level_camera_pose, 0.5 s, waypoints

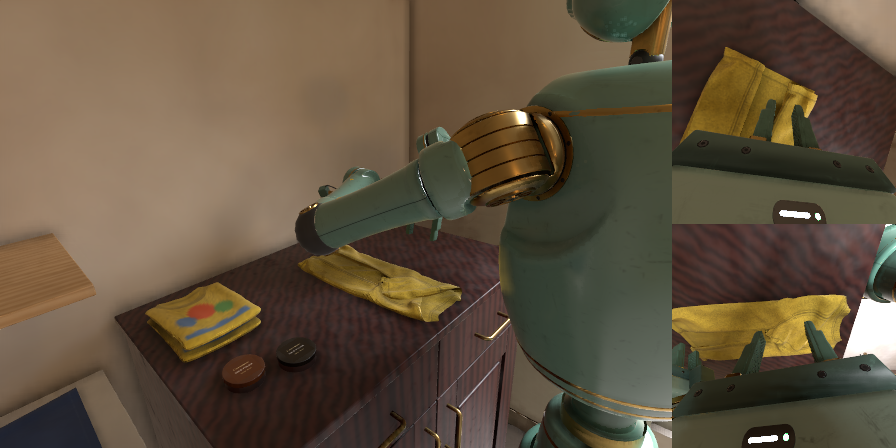R 189 361 883, -16 98 -8, 75 6 -66, 55. L -16 412 1002, -30 84 44, 59 -20 78, 24. Base. Camera 487, -2 35 94, 100 6 0
R547590471484598492575506434055 L496603501470584544559480578024 B500500500

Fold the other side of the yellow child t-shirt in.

L495607507465581547572491569024
